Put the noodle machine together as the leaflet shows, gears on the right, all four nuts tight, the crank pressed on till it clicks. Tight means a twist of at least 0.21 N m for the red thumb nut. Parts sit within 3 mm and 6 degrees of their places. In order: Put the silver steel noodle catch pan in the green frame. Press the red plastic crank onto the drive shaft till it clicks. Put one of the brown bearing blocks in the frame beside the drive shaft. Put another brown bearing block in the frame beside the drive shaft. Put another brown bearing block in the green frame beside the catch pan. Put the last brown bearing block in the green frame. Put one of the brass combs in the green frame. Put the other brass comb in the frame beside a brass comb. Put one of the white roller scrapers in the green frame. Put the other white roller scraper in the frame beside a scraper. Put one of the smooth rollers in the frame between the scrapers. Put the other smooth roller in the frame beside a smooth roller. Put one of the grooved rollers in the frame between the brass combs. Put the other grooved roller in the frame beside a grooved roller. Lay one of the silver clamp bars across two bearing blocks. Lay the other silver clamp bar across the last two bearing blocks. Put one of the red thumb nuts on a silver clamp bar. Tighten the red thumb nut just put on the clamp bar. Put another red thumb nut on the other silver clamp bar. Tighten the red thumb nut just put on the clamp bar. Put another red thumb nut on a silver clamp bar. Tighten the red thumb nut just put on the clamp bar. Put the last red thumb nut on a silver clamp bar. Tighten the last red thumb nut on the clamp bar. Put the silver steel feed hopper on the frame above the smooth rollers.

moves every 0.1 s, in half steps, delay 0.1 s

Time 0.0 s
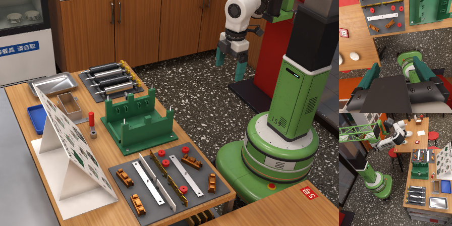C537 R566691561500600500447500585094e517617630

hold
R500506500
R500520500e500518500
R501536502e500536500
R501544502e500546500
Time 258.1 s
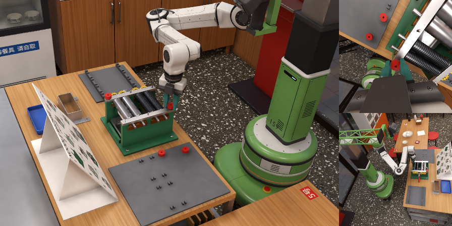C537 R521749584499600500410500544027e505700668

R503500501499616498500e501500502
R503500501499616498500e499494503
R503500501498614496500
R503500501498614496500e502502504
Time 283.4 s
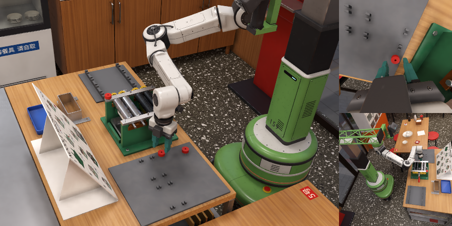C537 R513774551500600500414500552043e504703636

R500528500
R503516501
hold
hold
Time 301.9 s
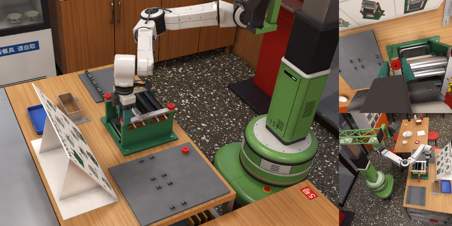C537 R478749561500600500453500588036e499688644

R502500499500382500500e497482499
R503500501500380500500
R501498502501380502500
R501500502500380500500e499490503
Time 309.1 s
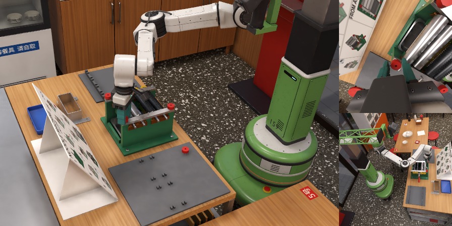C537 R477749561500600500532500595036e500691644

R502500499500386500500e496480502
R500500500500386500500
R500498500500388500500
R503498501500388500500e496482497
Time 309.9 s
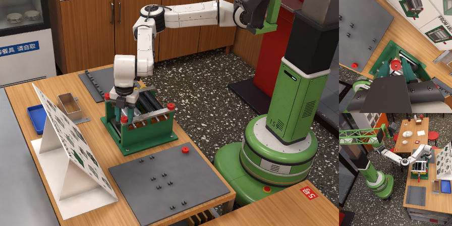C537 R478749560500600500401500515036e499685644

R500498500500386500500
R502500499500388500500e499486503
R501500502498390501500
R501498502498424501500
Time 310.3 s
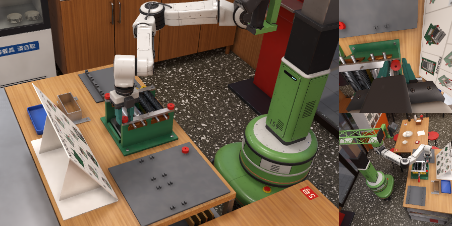C537 R478749561500600500421500438036e498682644

R500498500500468500500
hold
R500500500
hold
R500500500500500500464
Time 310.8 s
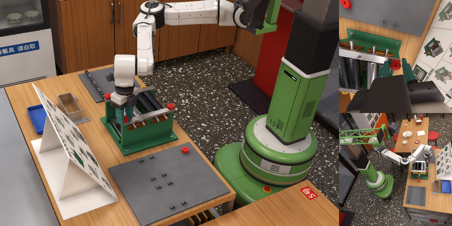C537 R478749561500600500438500421036e498682644

hold
hold
hold
hold
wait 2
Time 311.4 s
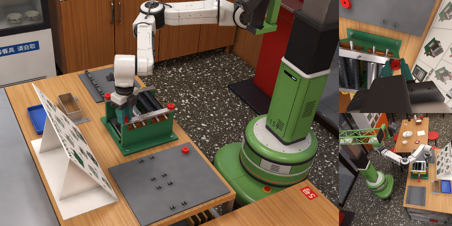C537 R478749561500600500438500421028e498682644

hold
R500498500500518500500
R500500500500558500500e501504502
R500500500500594500500
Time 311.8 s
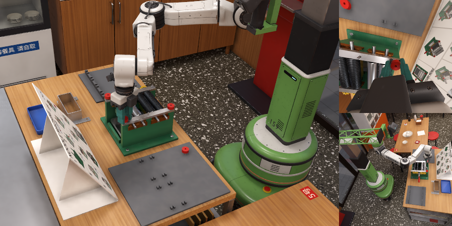C537 R478749561500600500435500424027e498682644

R500500500500610500500e501506502
R500500500500612500500
R500500500500612500500
R500500500500612500500e502512499
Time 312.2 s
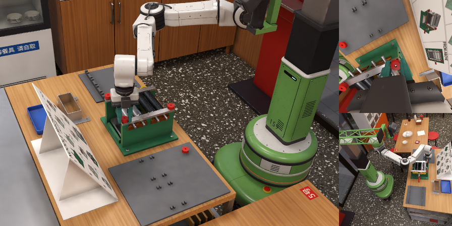C537 R478749561500600500401500487027e499683644

R500500500500612500500
R500500500500612500500
R500500500500612500500e502512499
R500500500500612500500
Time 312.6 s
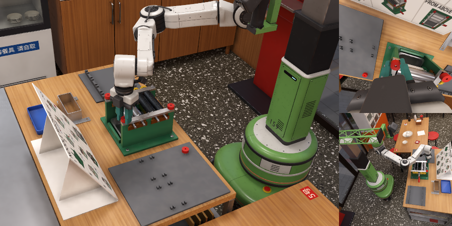C537 R478749561500600500417500555027e499687644

R500500500500610500500
R500500500500604500500e503514501
R500500500500590500500
R500500500500574500500
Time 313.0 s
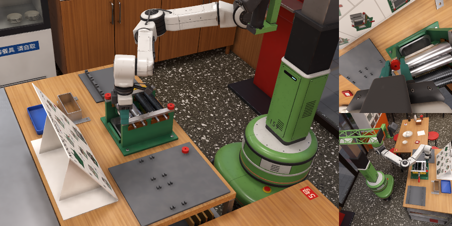C537 R477749561500600500490500600027e500690644

R502500499499560498500
R502500499499544498500e501502502
R501500497498522501500
hold
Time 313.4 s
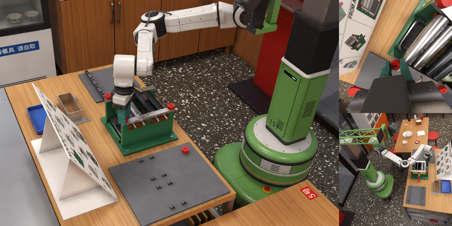C537 R478749561500600500534500594027e500692644

R499500498500502500500
hold
hold
R500500500500536500500
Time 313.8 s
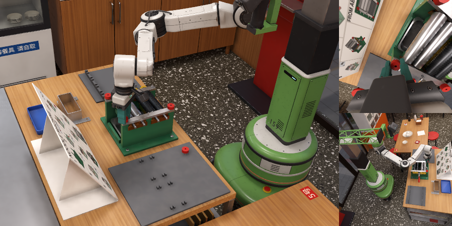C537 R477749561500600500537500593027e500691644

R500500500500566500500
R502500499498554501500
hold
hold
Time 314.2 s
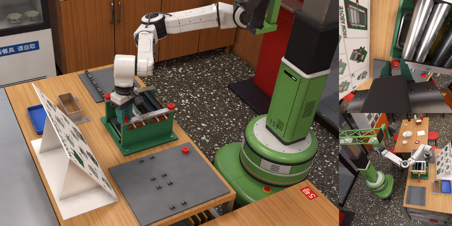C537 R478749561500600500564500577027e500693644

hold
R499500498500510500500
R499500498500520500500
R499498498500524500500e500500500
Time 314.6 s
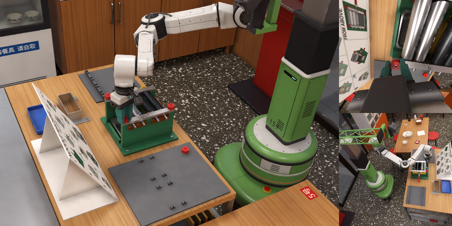C537 R478749561500600500567500574027e501694644

R500498500500522500500
hold
hold
R499498498498502501500
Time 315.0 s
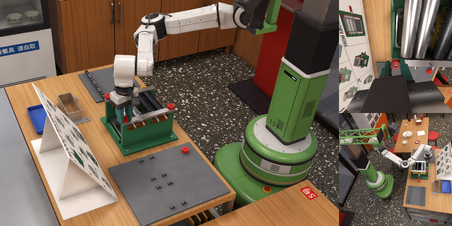C537 R478749561500600500575500566027e501694644

hold
hold
R499498498500506500500
R500498500500510500500
R499498498498512501500
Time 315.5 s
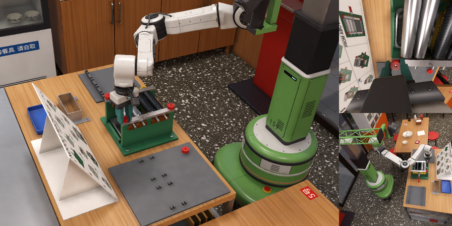C537 R478749561500600500576500565027e501694644

R500498500498512501500
R499500498500514500500
R500500500500514500500
R499500498500512500500
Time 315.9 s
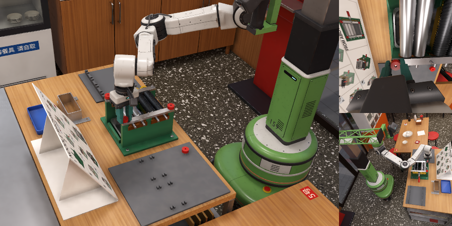C537 R478749561500600500581500558027e501695644

R500500500500512500500
R499500498498512501500
R499500498498514501500
R499498498500514500500e500496500
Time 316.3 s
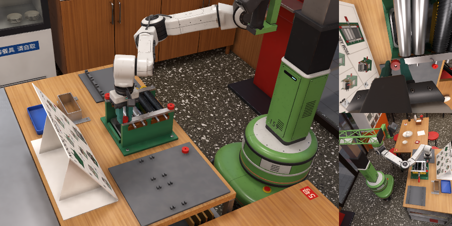C537 R478749561500600500586500551027e501696644

R500498500500514500500
R500500500500496500500
hold
hold
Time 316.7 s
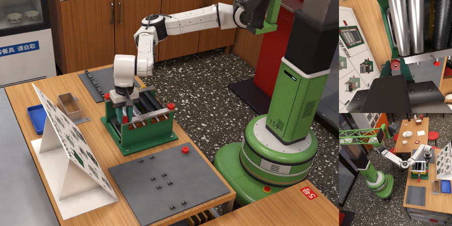C537 R478749561500600500589500546027e501695644

hold
hold
R500500500500516500500
R500500500500534500500
R500500500500542500500
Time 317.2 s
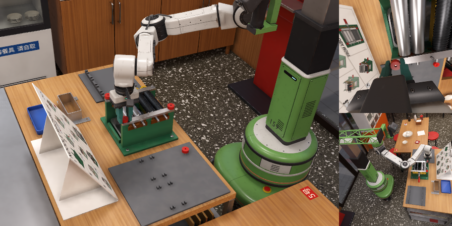C537 R478749561500600500589500546027e501696644

R500500500500538500500
R500500500500524500500
hold
hold
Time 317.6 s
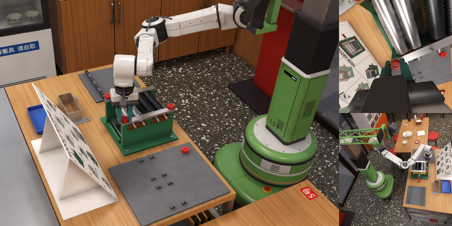C537 R478749561500600500597500523027e502698643

R500500500500502500515
R500500500500502500509
hold
hold
